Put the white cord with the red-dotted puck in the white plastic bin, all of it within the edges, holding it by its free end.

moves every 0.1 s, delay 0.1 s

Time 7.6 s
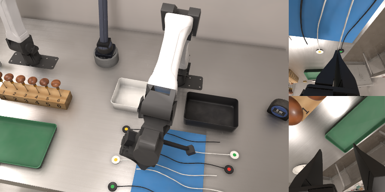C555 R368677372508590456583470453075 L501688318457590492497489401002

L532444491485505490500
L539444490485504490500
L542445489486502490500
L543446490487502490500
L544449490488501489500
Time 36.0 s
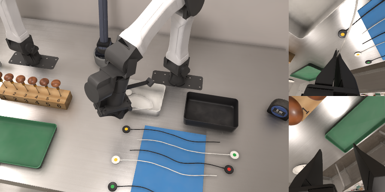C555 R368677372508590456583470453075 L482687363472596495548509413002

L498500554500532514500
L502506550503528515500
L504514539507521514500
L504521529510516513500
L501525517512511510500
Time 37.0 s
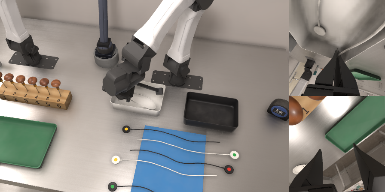C555 R368677372508590456583470453075 L481696386448579532490531406002

L500505500502501501500
hold
hold
hold
L500505501499500500500
L500508502497500500500
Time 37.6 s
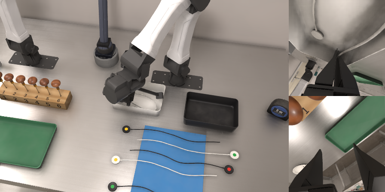C555 R368677372508590456583470453075 L481698386448578535488534407002

L501510502495500500500
L501510503493500501516
L501508503491500501500
L502508504489500501500
L497504500485500502500
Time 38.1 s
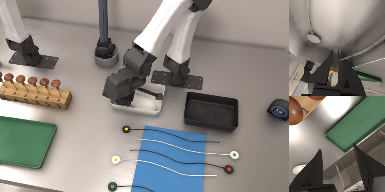C555 R368677372508590456583470453075 L480701386447579529488527404018

L492500497482500503500
L489498497482500503500
L489497498484499503500
L493498500
hold
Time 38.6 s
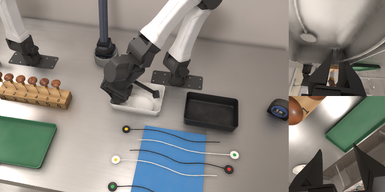C555 R368677372508590456583470453075 L477700385442581509487502401018

L500501500498500500500
hold
hold
hold
L502495501
L504489501
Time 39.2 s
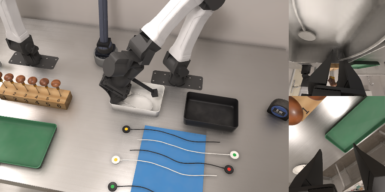C555 R368677372508590456583470453075 L476700385443582507487500401018

L506485501
L505484499
hold
L499491497
L499494498
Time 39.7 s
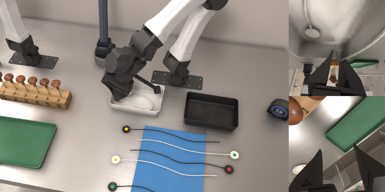C555 R368677372508590456583470453075 L479697386443582507487500401018

hold
hold
L498495496499500501487
L497495495
hold
hold
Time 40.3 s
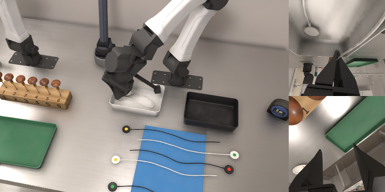C555 R368677372508590456583470453075 L478696386443582507487499401002

L499497498
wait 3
L500505501503506498500
L501513504507514495500
L504516506510524492500
L506513505512533490500
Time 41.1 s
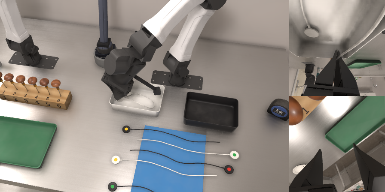C555 R368677372508590456583470453075 L479698386446583512481502402002

L509507502512542490500
L511502499511548493500
L514502499510549496500
L515501500510546498500
L512500498508537501500
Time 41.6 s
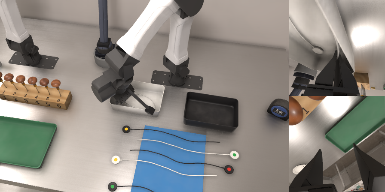C555 R368677372508590456583470453075 L484701387477585548431521431002

L509500496507527502500
L507500497505516501500
hold
hold
L502502497
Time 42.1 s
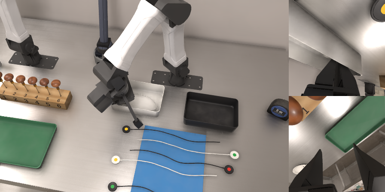C555 R368677372508590456583470453075 L487701387496580560410523463002

L501502498500501499518
L499500501
L495499503499501500523
L492498505
L489498505
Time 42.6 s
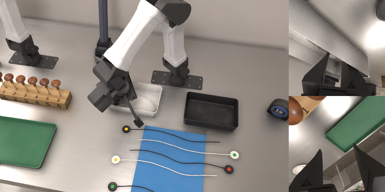C555 R368677372508590456583470453075 L487700388497579562410525464036

L489495505
L491491503
L492485500
L494480499
L496482499
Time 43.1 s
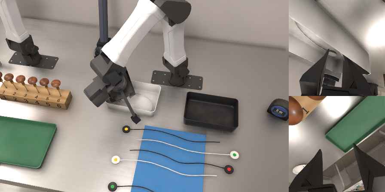C555 R368677372508590456583470453075 L485698390498579561410525464036

hold
hold
L497496501
L497497500498499501500
L496501498492500501500
L495507496485501501500
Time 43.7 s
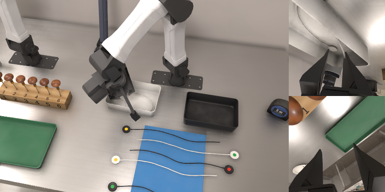C555 R368677372508590456583470453075 L485694390498580560410525464036

L495510495480501500500
L495511495479501499500
L495509495482500500500
L496507496486500501500
L498504497491500501500
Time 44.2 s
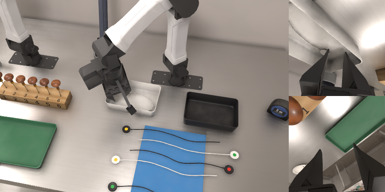C555 R368677372508590456583470453075 L482698387497593537409513460036

hold
hold
hold
L504489504
L505478506
